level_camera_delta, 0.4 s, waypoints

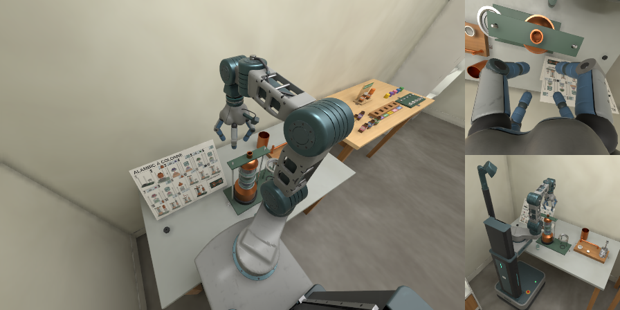R 8 435 485, 0 100 -1, -100 0 3, 72, tips 0 -45 158, 46 0 158, 0 46 158, -46 0 158. Base. Camera 837, 0 75 67, 100 0 0

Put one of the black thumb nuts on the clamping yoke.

R378515562501459501501t500500500i500500500m500500500r500500500 B500500500
